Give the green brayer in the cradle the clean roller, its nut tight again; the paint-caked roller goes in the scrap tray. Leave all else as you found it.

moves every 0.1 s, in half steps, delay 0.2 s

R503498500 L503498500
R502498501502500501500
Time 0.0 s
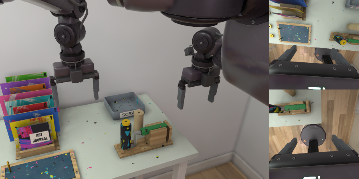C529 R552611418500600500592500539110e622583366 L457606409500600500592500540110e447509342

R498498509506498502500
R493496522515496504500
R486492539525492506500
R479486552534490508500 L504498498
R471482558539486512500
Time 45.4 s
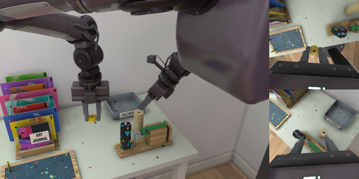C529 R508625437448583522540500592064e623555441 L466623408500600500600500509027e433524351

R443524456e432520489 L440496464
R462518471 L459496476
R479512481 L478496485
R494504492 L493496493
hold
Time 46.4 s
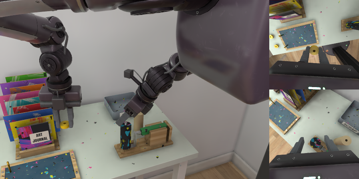C529 R492632424448583522540500592064e603564437 L448622398500600500600500509027e430520334

hold
L506498500
hold
hold
R503500500
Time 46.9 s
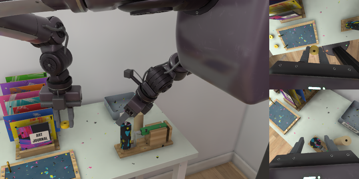C529 R492632424448583522540500592064e603564437 L449622398500600500600500509027e430520334

R503504500
R504510501
R504522501
R504538501
R504548501
R503548500
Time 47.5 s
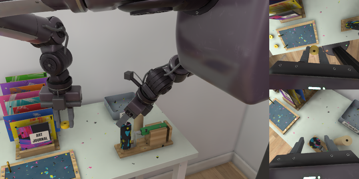C529 R492635425448583522540500592064e603564437 L449622398500600500600500509027e430520334

R503540500
R503528500
R503514500
R504504498
hold
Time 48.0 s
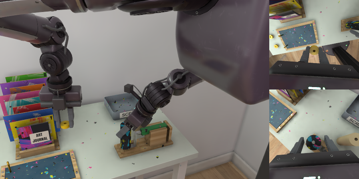C529 R492647425448583522540500592064e601566434 L449622398500600500600500509027e430520334

hold
R501498499500500500468
hold
hold
hold
hold
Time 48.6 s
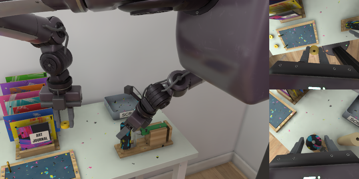C529 R492647425448583522540500592063e601566434 L449622398500600500600500509027e430520334

hold
hold
hold
R503494500e496494507
R501484499500500500490
R501482499
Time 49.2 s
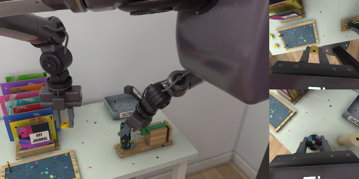C529 R492647425448583522540500592040e601566434 L449622398500600500600500509027e430520334

hold
R501496499
hold
hold
hold
hold
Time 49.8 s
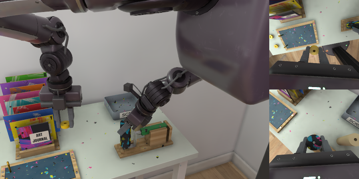C529 R492645425449583522540500592039e600565435 L449622398500600500600500509027e430520334

R504484498
R504470498
R503450500
R503434500
R503426500
R503424500e506494505
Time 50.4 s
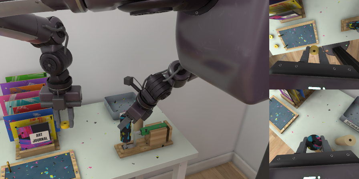C529 R492636425448583522540500592039e602564436 L449622398500600500600500509027e430520334

R501422499
R500424506
R500442527
R500462554
R499490578
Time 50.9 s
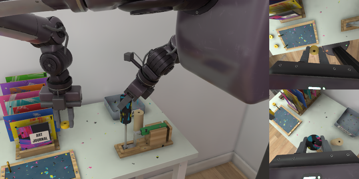C529 R491616426448583522540500592039e605564436 L449622398500600500600500509027e430520334

R497512595e501478525
R497522601e497476527
R497522601e494480521
R497522598e489482517
R497522598e482482516
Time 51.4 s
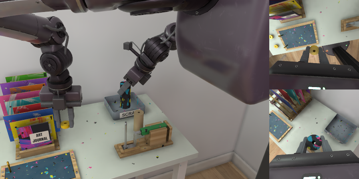C529 R490618453449583522540500592039e605560441 L449622398500600500600500509027e430520334

R497522598501500501500e475482515
R497524598
R499534596
R498542588
R500550574
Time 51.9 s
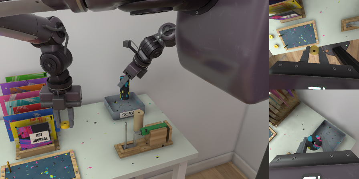C529 R488626481448583522540500592039e598555445 L449622398500600500600500509027e430520334

R501552558
R502540537
R502524518
R503510506
hold
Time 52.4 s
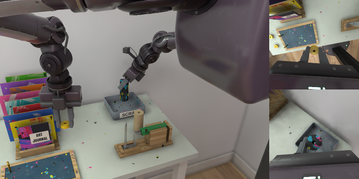C529 R487638495448583522540500592039e587554444 L449622398500600500600500509027e430520334

hold
R504498498
hold
R503498497
R503504497
R503516497
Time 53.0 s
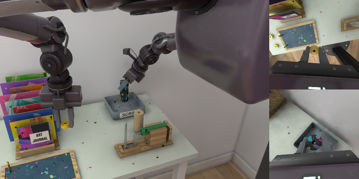C529 R487639496448583522540500592039e585554443 L449622398500600500600500509027e430520334

R504532498
R504542498
R503538497
R503528497
R506518497
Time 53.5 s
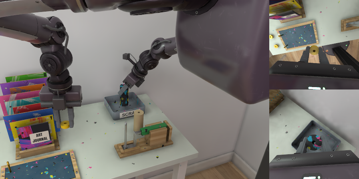C529 R487646496448583522540500592039e580555441 L449622398500600500600500509027e430520334

R506512497500500500525
R506504497
hold
hold
hold
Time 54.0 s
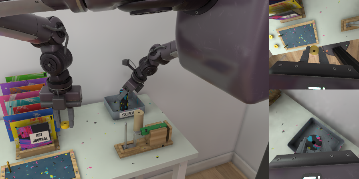C529 R487652496448583522539500592039e572554437 L449622398500600500600500509027e430520334

hold
hold
hold
hold
hold
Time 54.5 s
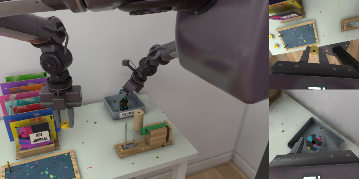C529 R487652496448583522540500592064e572554437 L449622398500600500600500509027e430520334

hold
hold
R506482497
R506466497
R507440495
R508420491
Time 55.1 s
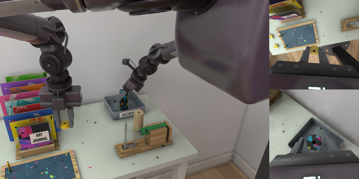C529 R487649496448583522540500592064e577555439 L449622398500600500600500509027e430520334

R517426467e572496525
R524444435
R533472411
R538492402
R541504396
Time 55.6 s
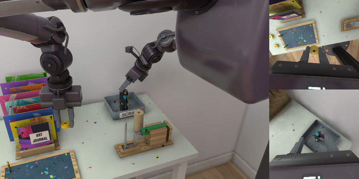C529 R492633484449583523540500592064e599557444 L449622398500600500600500509027e430520334

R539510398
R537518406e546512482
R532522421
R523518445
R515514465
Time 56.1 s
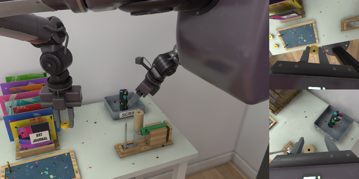C529 R502636458448583522540500592064e615561438 L449622398500600500600500509027e430520334

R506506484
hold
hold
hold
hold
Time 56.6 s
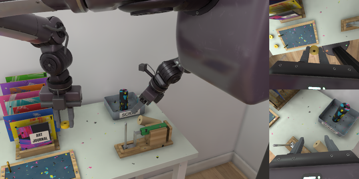C529 R504638453448583522540500592064e617562437 L449622398500600500600500509027e430520334

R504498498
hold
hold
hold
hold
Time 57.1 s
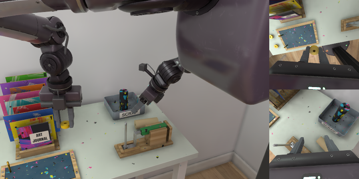C529 R504638453448583522540500592064e617562437 L449622398500600500600500509027e430520334

R509502502500494503492
R514506508502486504500
R528514514502474507500
R538520521502460510500
R548524528502450513500
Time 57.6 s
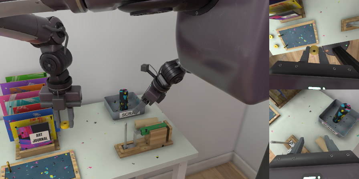C529 R507640455444581517529500596062e620560438 L449622398500600500600500509027e430520334

R552526529501446514500
R552526523501448514500
R542520519499456513500
R530514511499468507500
R519506506499482504500
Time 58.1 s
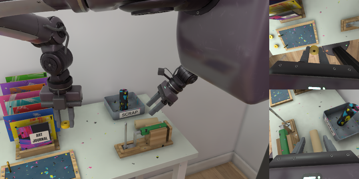C529 R520648462433573488482500598056e623554442 L449622398500600500600500509027e430520334

R510502501499492501500
hold
hold
hold
R501506499
R500516500
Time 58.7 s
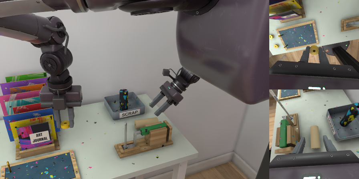C529 R522649463433572482474500597056e621553443 L449622398500600500600500509027e430520334

R501530499
R503538500
R501540499
R501536499
R503534497
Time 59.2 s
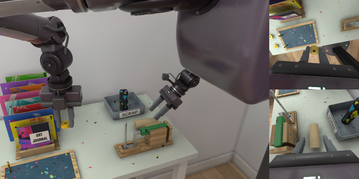C529 R522655463433572482474500597056e618556442 L449622398500600500600500509027e430520334

R504534498501500501500
R501526499
R501518499
R503510500
hold
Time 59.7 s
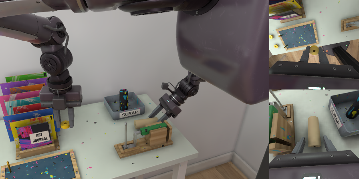C529 R522664463433572482474500596056e610560440 L449622398500600500600500509027e430520334

hold
R501496499500500500476
hold
R501498499
hold
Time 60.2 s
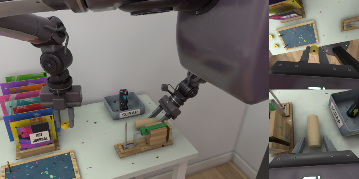C529 R522666464433572482474500596056e609561440 L449622398500600500600500509027e430520334

hold
hold
hold
hold
R501498499500500500494
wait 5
R501486499500500500490
R503468497
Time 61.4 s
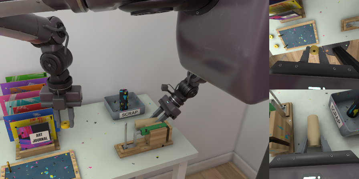C529 R522666464433572482474500596037e609561440 L449622398500600500600500509027e430520334

R503440500e538470521
R504416498
R503400497
R500392497
R500390497
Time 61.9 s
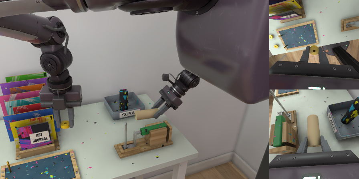C529 R522648464433572482474500597037e622553444 L449622398500600500600500509027e430520334

R501390499
R501390499
R498392496500498500500
R497404486500492497500
R492420479502482491500e486466525
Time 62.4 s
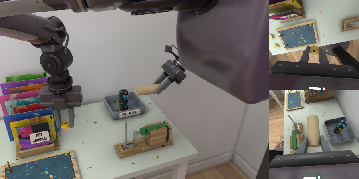C529 R522618463433572482474500596037e633541447 L449622398500600500600500509027e430520334

R490454475508466483500e449468538
R492484471512452473500
R492498468517446470500
R489500465521442471500
R489502465524442473500
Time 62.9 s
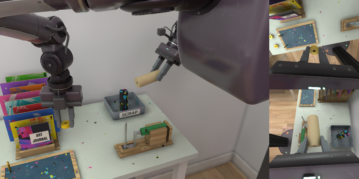C529 R520607457457585470442500582037e619533456 L449622398500600500600500509027e430520334

R489502465527444476500e395452520
R489502468529444480500e396430516 L503498497
R489500474529448483500e405430506
R495500485519470491500e441456500
R500500494506490497500
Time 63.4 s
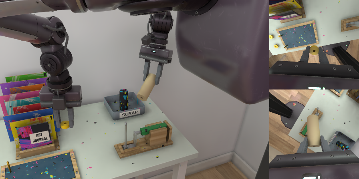C529 R516608448492598481408500540037e592519460 L449622398500600500600500509027e430520334

hold
hold
hold
hold
hold
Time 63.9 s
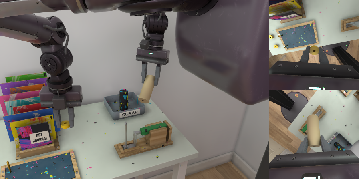C529 R516609448494598483407501536037e590517460 L449622398500600500600500509027e430520334

R503498497
hold
R504498498
hold
hold
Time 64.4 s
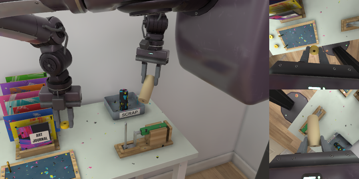C529 R515609447494598483407501536037e590517460 L449622398500600500600500509027e430520334

R495498487515476498500e464482494
R486498477529452494500e430460487
R479498473535444494500e420460481
R479500473535444497500
R478498474536444503500
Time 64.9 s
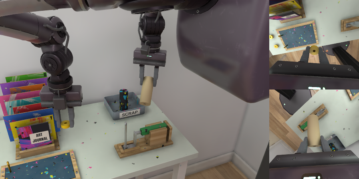C529 R513609445500600497401500513037e583512459 L449622398500600500600500509027e430519334

R479498475536444506500
R479496475534444510500
R475496474532444513500
R470496470530446517500
R469496469529446521500
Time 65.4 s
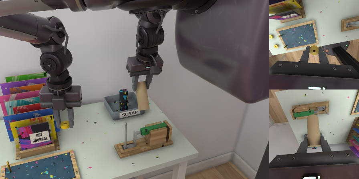C529 R505609437485594530411500455037e567506453 L449622398500600500600500509027e430519335

R470494467527444524500
R470494467524444524500
R472496466520446526500
R475498469517450526500e509478502
R482506475511464521500e510496504
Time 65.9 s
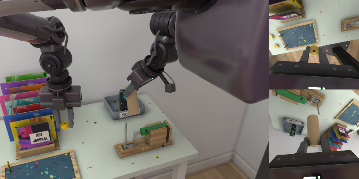C529 R496608428448578534446500416037e566502452 L449622398500600500600500509027e430519335

R489514485506480514500e504516504
R497522492502490507500e507528507
R500524497e514534508
R504514498e510522507
R504502498
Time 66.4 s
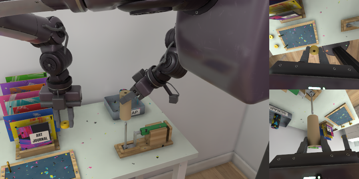C529 R492613424434570527463501407037e569507454 L449622398500600500600500509027e430520334

hold
hold
hold
R503498500
R504498501
R504498504
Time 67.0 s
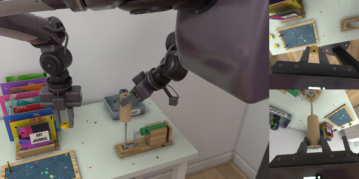C529 R492613424434570527463500407037e569508454 L449622398500600500600500509027e430519334

R504498501
hold
hold
R503504497e503510503
R503510497e506518503
R504512498e509520505
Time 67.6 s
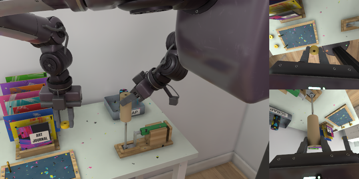C529 R493614425434570527463501407037e569508454 L449622398500600500600500509027e430520334

R504514498e509524502
R504514498e507524501
R504510498e509518502
hold
R503500500
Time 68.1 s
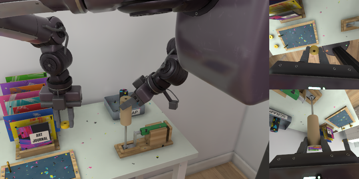C529 R493618424434570527463501407037e572514455 L449622398500600500600500509027e430520334

hold
hold
R504508498500500500508e503512500
R504522498e506526500
R503542500e507548495
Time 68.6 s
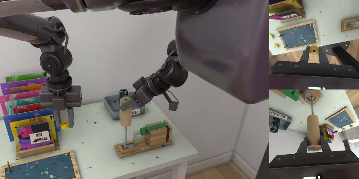C529 R493618424434570527463501407037e572515455 L449622398500600500600500509027e430520334

R501558499e514564494
R504568498e512574487
R504570498e515574484
R504562498e516566482
R504552498e515556481
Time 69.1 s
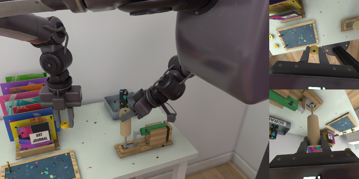C529 R493633424434570527463501407037e575532452 L449622398500600500600500509027e430520334

R504536498e511540485
R504522498501500501527e508526491
hold
R503500500
hold
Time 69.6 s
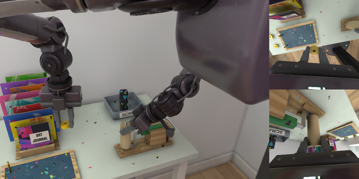C529 R493645424434569528462501407037e578542449 L449622398500600500600500509027e430520334

hold
hold
hold
hold
R503486497e516502504
R501470499e533504508
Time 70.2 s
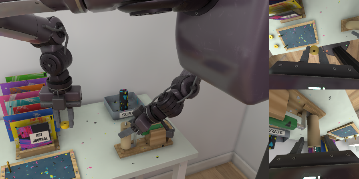C529 R493645425434570528463501407064e578542449 L449622398500600500600500509027e430520334

R503446500e547498516
R507424501e549482523 L506498500
R522416515e551460530 L513498504500496500500
R540424531 L523498510500492500500
R559450548e579458526 L541500521500488500500
